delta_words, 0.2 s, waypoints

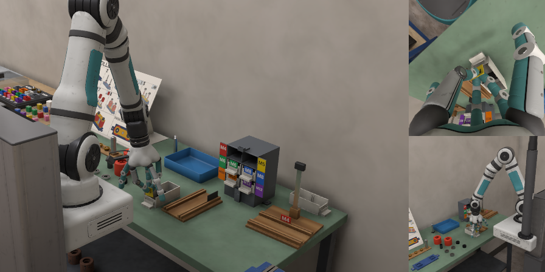R -143 788 1451, 17 99 -4, 64 -8 76, 0, tips 0 -6 145, 93 -30 143, 6 7 147, -6 7 147, -92 -30 144. Base. Camera 852, 2 38 92, 100 -4 0

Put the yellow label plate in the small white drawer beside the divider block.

R down 9 tipaway 0 close 1t500512492i498501501m490488491r510488491l503501501 B500500500
